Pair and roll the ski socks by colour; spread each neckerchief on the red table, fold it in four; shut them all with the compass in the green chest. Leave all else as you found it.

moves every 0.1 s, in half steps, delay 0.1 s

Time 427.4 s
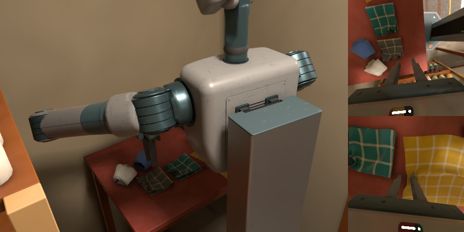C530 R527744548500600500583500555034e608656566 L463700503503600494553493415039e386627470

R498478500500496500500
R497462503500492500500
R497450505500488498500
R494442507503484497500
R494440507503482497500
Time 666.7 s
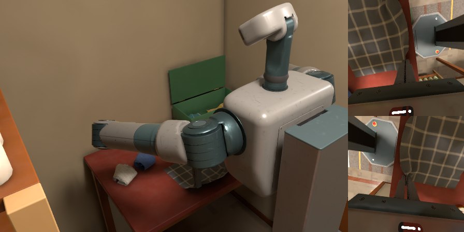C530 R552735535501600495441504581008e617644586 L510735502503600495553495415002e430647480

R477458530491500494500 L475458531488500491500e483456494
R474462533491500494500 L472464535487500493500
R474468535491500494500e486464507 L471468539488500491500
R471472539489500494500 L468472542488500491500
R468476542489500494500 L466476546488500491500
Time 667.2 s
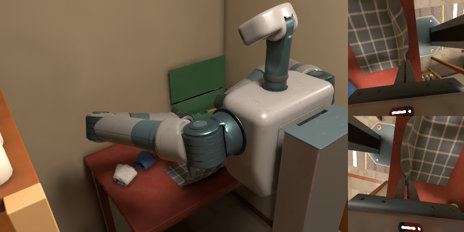C530 R547727542506599488441513580008e615636588 L504727510509599486552483416002e427638479

R466478546489500494500 L463478549488500491500
R465484548490500492500 L462484551486500491500
R467488548490500492500 L462490551486500491500
R465498550490500492500 L462498553486500491500
R465506550489500494500 L460508553488500491500
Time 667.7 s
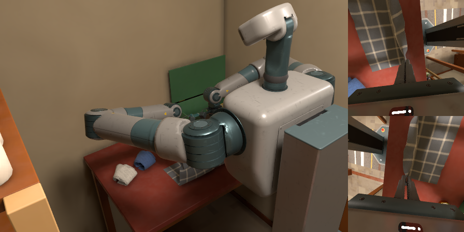C530 R541723551511598481442522579008e611632588 L497723520515596477551472418002e426635479

R465518550489500494500 L460520553488500491500
R465528550489500494500 L460528553488500491500
R465534548491500494500 L461536549487500493500
R468538544491500494500 L464538545489500494500
R473540541493500494500 L468542542489500494500
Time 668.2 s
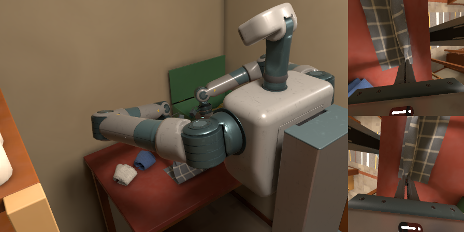C530 R533728562516595472444532576008e603635588 L488728532523591466548460422002e431639484

R474542535493500494500 L471542539491500494500
R477546532495500495500 L474546533491500494500
R480546528495500497500 L475544529493500496500
R483542523497500497500 L480542524495500497500
R486536519497500497500 L483534521497500497500
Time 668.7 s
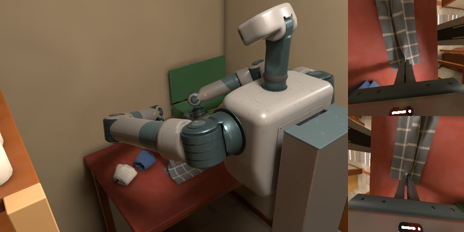C530 R527737570520592467445539574008e593642585 L482737540527588460546452426002e439647490

L491522512
R497510505
L500502500
hold
hold
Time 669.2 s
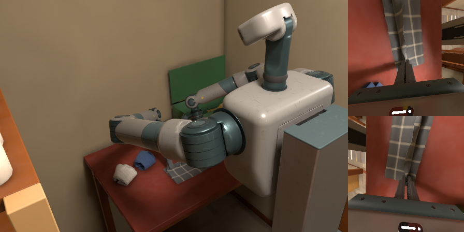C530 R526741572521591465446541573008e589646583 L480741542528587459545450426002e443650492

hold
R498498500502500500505 L498500500500500500510
R498500500502500500508 L498500500502500502514
R498500502502500502500 L498500502
R497500503503500503500 L497498503503500503500
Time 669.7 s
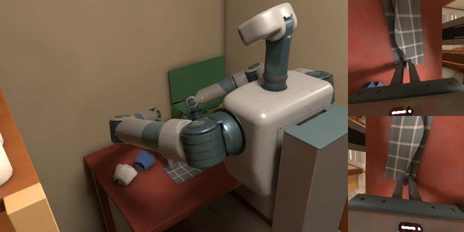C530 R526741572521592466446540574016e589645583 L480742542528587459546451426016e443650492

R494500509505500505500 L494498509507500504500
R491500512509500506500e496494501 L491500514511500506500
R486500517513500507500e496490501 L486500517514500509500
R483500521514500509503e500490502 L483502523518500512503
R485502521516500510500e502492502 L483502521519500514500
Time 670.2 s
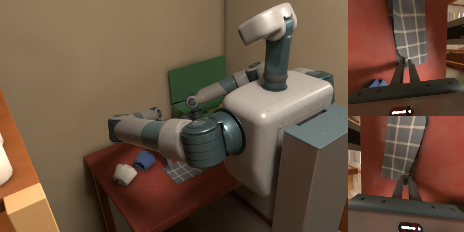C530 R524742575518594471444534576016e590644584 L478742545524591465548458423016e442649492

R488498520516500510500e507490504 L486498519521500515504
R491482512516500510500 L491480512520500512500
R494458509514502511508 L494456507520500511505
R497428503514500511500 L497428503518500510500e466438487
R498406502514500509503 L500408502518500512503e466428487
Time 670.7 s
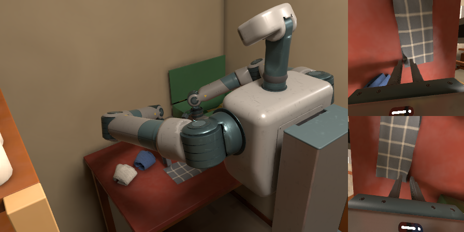C530 R521739579511598481442521579027e592641585 L476739549515596478551473418027e437644489

R498400500512500509500 L500400502514500509500
R500410500509500506500 L500410500512500509500
R502440500505500503500 L500438498
L500468498
R500488498
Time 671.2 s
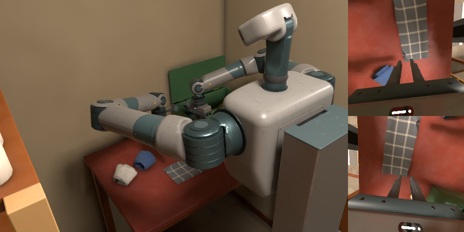C530 R521722579505599489441512580030e599630588 L475722549508599487552485416030e431631486

hold
hold
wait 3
L501496496
hold
hold
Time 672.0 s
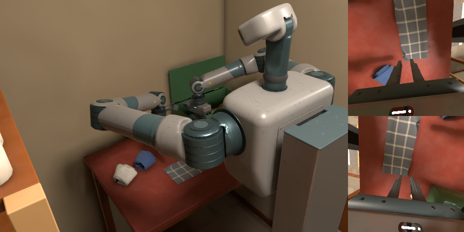C530 R521721579506599489441512580030e599629588 L475721549508599487552485416030e431630486

hold
L502498498
hold
hold
R503498495502510500500 L489492496502498500500
R506500493502522500503 L477486491502496500500
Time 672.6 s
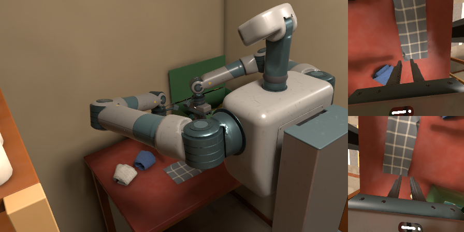C530 R521721579506599489441512580030e599629588 L476721549508599487552485416030e431630486

R508500491504532499500 L466478487502492500500
R510500490504538499500 L462474486502492500500
R510500490504542499500 L458472485502490500500
R511502488504546499500 L456470484503490503500
R511502488504548499500 L452468484503490503500
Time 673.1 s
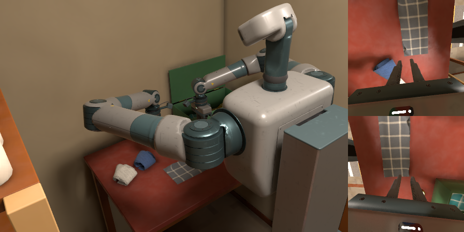C530 R523722578504599490459511591033e602629588 L469717547509599489556486418030e427627481

R511502486504550499504e510500500 L450468483503490503500
R513502488504550499500e512500501 L447468482502488500500
R513502488504552499500e512500501 L449468481502488500500
R513504486502550498500e510504500 L447470482504488501500
R511504486502550498503 L448470483503488503500
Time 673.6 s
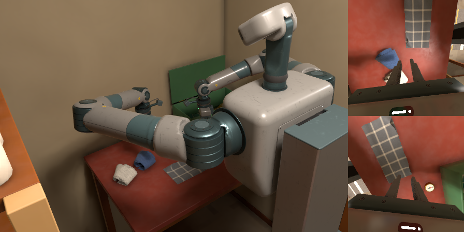C530 R525723575501600492497508600037e605629589 L458711544508599492563488423030e421623474

R511504486502546498500 L448474483503488503500
R511504486502544498500 L448478483503488503500
R511506486502542500500 L450480485504488501500
R511508486502542500503 L448482485504488501500
R513512486502542500500 L448482485504486501500
